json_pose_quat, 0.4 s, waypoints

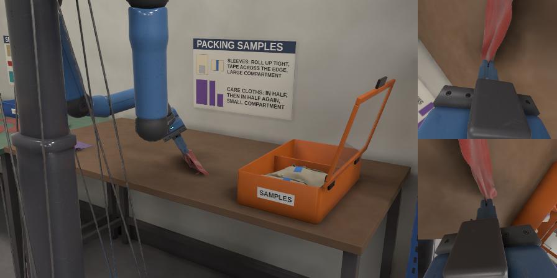R 423 -75 92, 33 -35 -88, 61 -63 48, 2. L 555 54 92, 35 -34 -87, -62 62 -49, 2. Base. Camera -800 -984 560, 81 53 -27, 55 -84 0
{"right": {"position": [0.423, -0.075, 0.092], "rotation": [0.232, 0.897, 0.365, 0.090], "gripper": 0.002}, "left": {"position": [0.555, 0.054, 0.092], "rotation": [0.098, -0.371, 0.894, -0.232], "gripper": 0.002}, "base": [0.000, 0.000, 0.000]}

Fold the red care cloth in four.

{"right": {"position": [0.402, -0.054, 0.064], "rotation": [0.239, 0.895, 0.363, 0.096], "gripper": 0.001}, "left": {"position": [0.534, 0.075, 0.064], "rotation": [0.103, -0.370, 0.892, -0.238], "gripper": 0.001}}
